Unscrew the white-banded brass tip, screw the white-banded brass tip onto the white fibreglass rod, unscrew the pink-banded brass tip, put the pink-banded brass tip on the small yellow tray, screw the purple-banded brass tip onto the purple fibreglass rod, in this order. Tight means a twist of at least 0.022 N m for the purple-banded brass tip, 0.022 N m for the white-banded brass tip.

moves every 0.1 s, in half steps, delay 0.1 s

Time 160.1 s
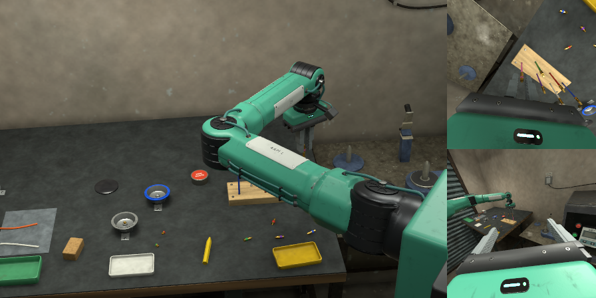C535 R687723548435508576576497565110e724800463 L544788660501600500408500460016e492727582

L501498497501614502484
L501496497501574502500
hold
L501498497500504500500
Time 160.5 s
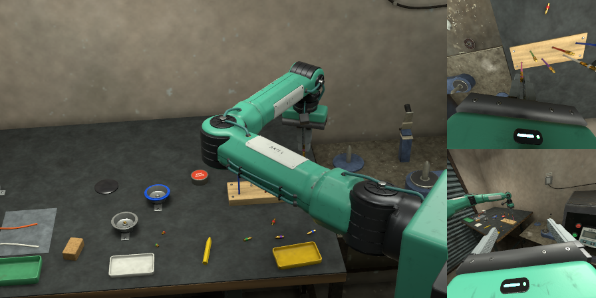C535 R687723548435507576576497565110e724800463 L544788660500600500406500533007e492726582

L501498497500492500500
L501498497500452500500
L501498497500406500500
L501498497500382500500
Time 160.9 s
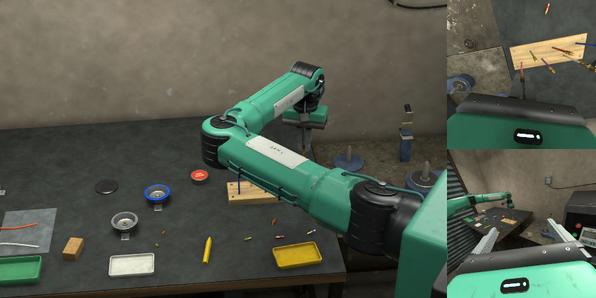C535 R687723548435508576576497565110e724800463 L544788660500600500401500513007e492726582

L501498497500380500500
L501498497500380500500
L502498496500378500500
L502498496502378499500
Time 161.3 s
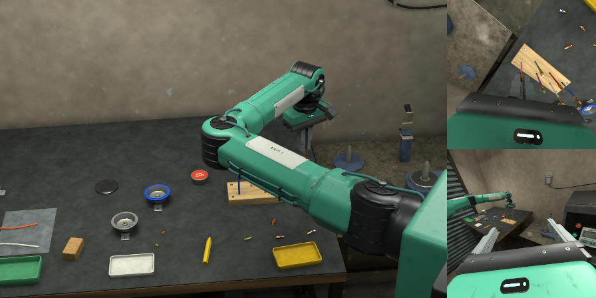C535 R687723548435508576576497565110e724800463 L544788660500600500419500441007e492727582

L502498496502378499500e501496502
L501498497499378498500
L501498497499378498500
L501498497500378500500
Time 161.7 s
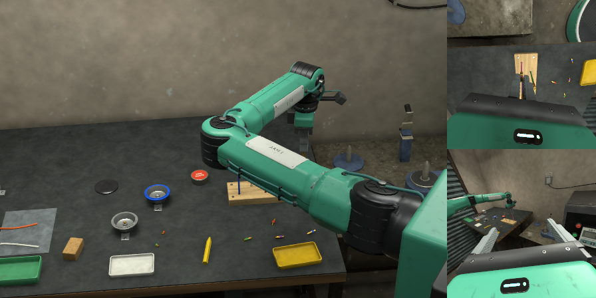C535 R687723548435508576576497565110e724800463 L544788660500600500494500400007e492726582

L501498497500378500500
L502498499500378500500
L502498499500378500500
L502498499501378502500
